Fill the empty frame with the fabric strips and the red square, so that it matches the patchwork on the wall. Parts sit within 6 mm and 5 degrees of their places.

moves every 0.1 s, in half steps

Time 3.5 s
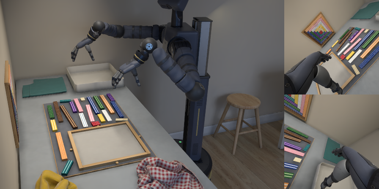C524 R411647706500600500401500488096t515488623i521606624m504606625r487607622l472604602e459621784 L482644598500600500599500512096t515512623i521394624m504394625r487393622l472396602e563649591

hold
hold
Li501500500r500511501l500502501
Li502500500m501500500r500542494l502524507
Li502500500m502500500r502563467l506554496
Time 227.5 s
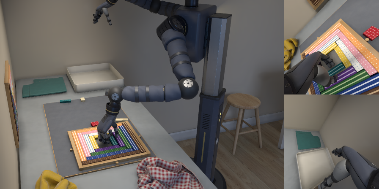C524 R439597738500600500412500548096t515488623i521606624m504606625r487607622l472604602e522575772 L466695559536593512586462535032t515477624i524430625m507430626r490459565l478461559e549632558

L515500505
L508500503i499500500r500501501
L500498500
L496494498
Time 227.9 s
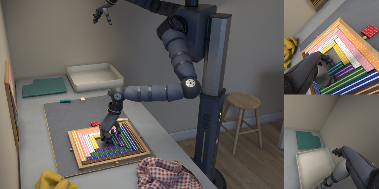C524 R439596738500600500412500548096t515488623i521606624m504606625r487607622l472604602e522575772 L468695559536593512586462535032t515477624i523430626m507429626r490460566l478461560e551632558

L493480498
L493466501501502501500t500498501i500502500m500503500
L488470516501510501500t500498500m500502499r500500499l501500499e491486487
L476484536500520503500t500498500m500502500l501500500
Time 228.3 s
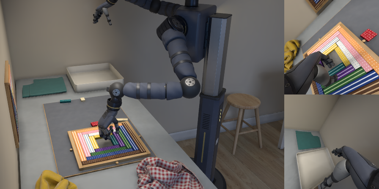C524 R439597738500600500412500548096t515488623i521606624m504606625r487607622l472604602e522575772 L466690560536593511587463533029t515475624i523432626m507431625r490460566l479461559e550630557

L459492559498530507500
L445492577500536508500
L440494586500538508500
L439498588500538508500
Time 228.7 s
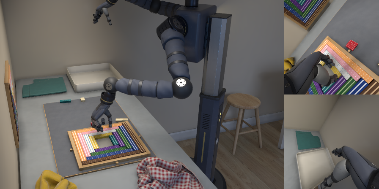C524 R439596738500600500412500548096t515488623i521606624m504606625r487607622l472604602e522575772 L455688575532595502594468510028t515475624i523432626m507432626r490460566l479461559e540630555

L440500589500538508500
L439500590502538509500
L437498589502538509500
L439498588502538509500
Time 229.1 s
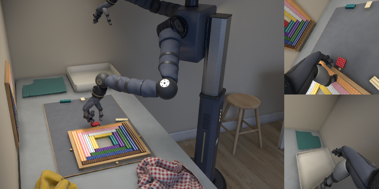C524 R439596738500600500412500548096t515488623i521606624m504606625r487607622l472604602e522575772 L442689594526596493595473483028t515475624i523432626m507432626r490460566l479461559e524631556

L439498588505538509500
L439500588505538509500
L439500588505538509500
L439498588505538509500
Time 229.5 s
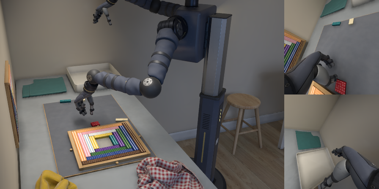C524 R439596738500600500412500548096t515488623i521606624m504606625r487607622l472604602e522575772 L429689612518598489587479456028t515475624i523432626m507432626r490460566l479461559e507633562

L437498589507538507500
L437500589507538507500
L439500590510538508500
L440500589510538508500
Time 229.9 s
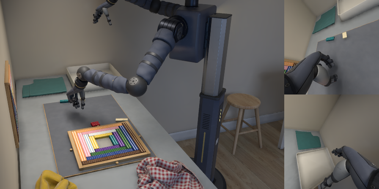C524 R439597738500600500412500548096t515488623i521606624m504606625r487607622l472604602e522575772 L415689631511599489573485433028t515475624i523432626m507432626r490460566l479461559e492636575

L439500588508538506500
L439498588508538506500
L439498588508538506500
L438500586507538505500
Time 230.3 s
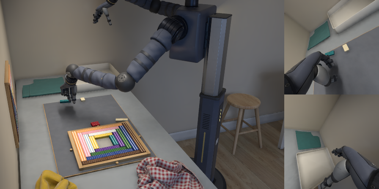C524 R439597738500600500412500548096t515488623i521606624m504606625r487607622l472604602e522575772 L402689649505600493551492414028t515475624i523432626m507432626r490460566l479461559e479638593

L439504585508538503500
L441508581508538503500
L453510564507532505500
L468510545506526503500
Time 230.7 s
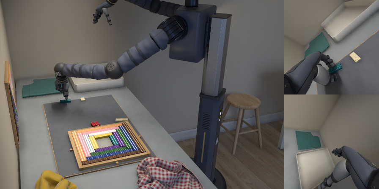C524 R439597738500600500412500548096t515488623i521606624m504606625r487607622l472604602e522575772 L389690667502600498526498404028t515475624i523432626m507432626r490460566l479461559e465630617

L486508521504514502500
L497502506
hold
L500500497499500501500
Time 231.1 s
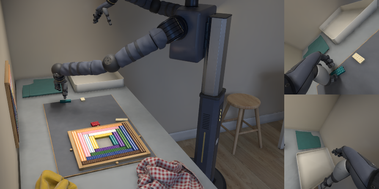C524 R439596738500600500412500548096t515488623i521606624m504606625r487607622l472604602e522575772 L388691669501600500520500402028t515475624i523432626m507432626r490460566l479461559e462626624

hold
L500502500500500500500
L501516499
L500528497501498501500
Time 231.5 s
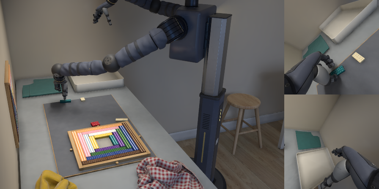C524 R439597738500600500412500548096t515488623i521606624m504606625r487607622l472604602e522575772 L388692669501600499520499402028t515475624i523432626m507432626r490460566l479461559e462626624

L500532497
L499528499
L500518500
L501508501
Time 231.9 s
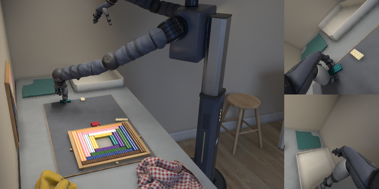C524 R439597738500600500412500548096t515488623i521606624m504606625r487607622l472604602e522575772 L387698669500600500521500402028t515475624i523432626m507432626r490460566l479461559e461624628

L501504499
hold
hold
Lt500497500i501505500m500505500
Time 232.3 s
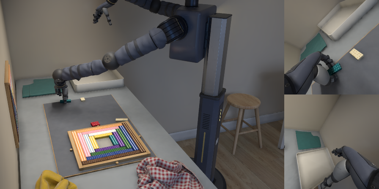C524 R439596738500600500412500548096t515488623i521606624m504606625r487607622l472604602e522575772 L388698669500600500521500402028t515475624i523432626m507432626r490460566l479461559e461624628

Lt500496500m500506500
Lt500496500i500506500m500506500
Lt500501500i500506500m500501500
Lt500497499i499502499m499502499
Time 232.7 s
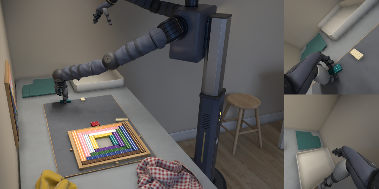C524 R439597738500600500412500548096t515488623i521606624m504606625r487607622l472604602e522575772 L388698669500600500521500402021t515473625i524437626m507437626r490460566l479461559e461624628

Li499500499r500499498l500500498
L500498500
L500484500r500499498
L501472499
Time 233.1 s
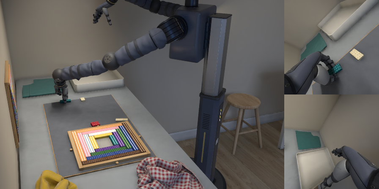C524 R439597738500600500412500548096t515488623i521606624m504606625r487607622l472604602e522575772 L387697669500600500521500402021t515473624i523436625m506437626r491459564l479461558e462625627

L511468482497500500500
L523468463496498498500
L539470438496496498500
L549474420493496498500
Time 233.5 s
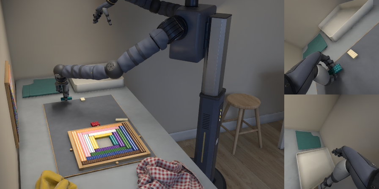C524 R439597738500600500412500548096t515488623i521606624m504606625r487607622l472604602e522575772 L392691661500600497522497403021t515473624i523436625m506437626r491459563l479461557e467632612

L556484409492498497500
L557494408492498497500
L557500408493498498500
L557500408492496497500
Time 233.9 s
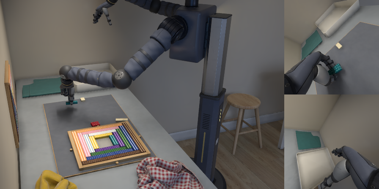C524 R439597738500600500412500548096t515488623i521606624m504606625r487607622l472604602e522575772 L404689641501600491524491403021t515473624i523436625m506437626r491459563l479461557e478635590

L557500405493496495500
L557500405493498495500
L556500407492498497500
L556500407492496497500
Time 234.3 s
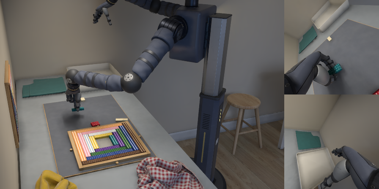C524 R439597738500600500412500548096t515488623i521606624m504606625r487607622l472604602e522575772 L416689621503599485526485405021t515473624i523436625m506437626r491459563l479461557e489631572

L557500408492496497500
L557500408492496497500
L556500407492498497500t499497500r499500499l500499499
L557502405492498497500
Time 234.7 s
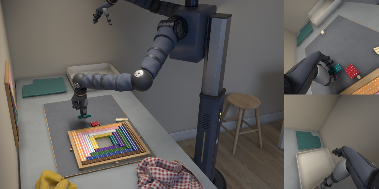C524 R439597738500600500412500548096t515488623i521606624m504606625r487607622l472604602e522575772 L428688601505598479529479407021t515473624i523436625m506437626r490459563l479461557e501622558

L557502405492496497500
L557502408490496495500
L557502408492496494500
L559502407492496494500
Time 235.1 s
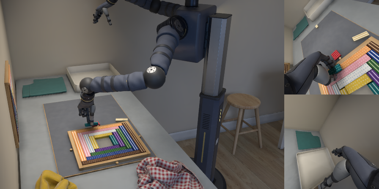C524 R439597738500600500412500548096t515488623i521606624m504606625r487607622l472604602e522575772 L440688581508596474530473409021t514473625i523436625m506437626r490459562l479460557e514617550

L559502404490498495500
L557502405492498497500
L557506408492496497500
L554512414490496495500e551514503
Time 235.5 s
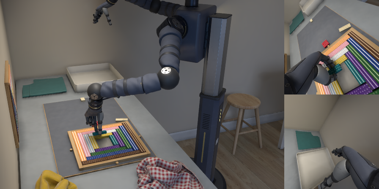C524 R439597738500600500412500548096t515488623i521606624m504606625r487607622l472604602e522575772 L452689561511595469532468411021t514473625i523436625m506437626r490459562l479460557e528616548

L542514430490498495500e538518506
L529514452493498498500
L515508475496498498500
L506504492
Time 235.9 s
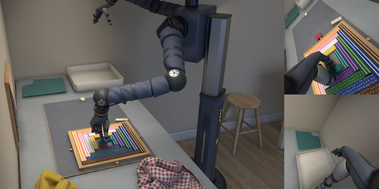C524 R439597738500600500412500548096t515488623i521606624m504606625r487607622l472604602e522576772 L459691549513593465533463413021t514473625i523436625m506437626r490459562l479460557e534619548

hold
hold
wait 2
L498506504500504500500
L497514506500506500500
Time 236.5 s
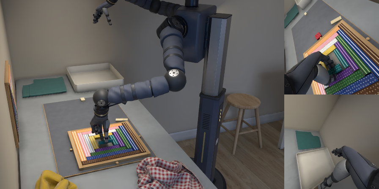C524 R439596738500600500412500548096t515488623i521606624m504606625r487607622l472604602e522576772 L459692549513593465532462413021t514473625i523436625m506437626r490459562l479460557e533619548

L498518504
L501516501
L501510501
L500506500t500498500i500501500m500501500
